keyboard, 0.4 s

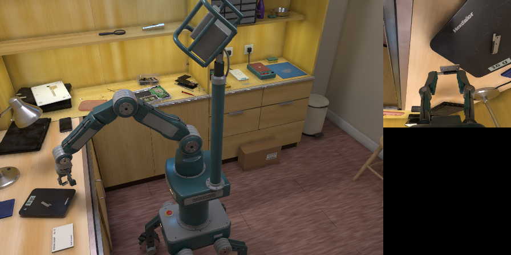R -621 1042 1113, -24 95 20, -72 -3 -70, 31. Base. Camera 1141, -1 56 83, 100 2 0

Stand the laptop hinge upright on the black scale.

> a39 f43 s15 k2 l1 x6
